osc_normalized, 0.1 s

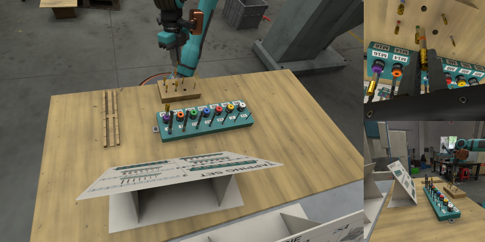R 245 -147 166, 24 8 -97, -34 94 -1, 11. Camera 751 -438 627, -46 33 -83, 45 89 11

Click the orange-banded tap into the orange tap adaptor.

[0.143, -0.045, -0.001, 0.000, 0.000, 0.000, 1.00]
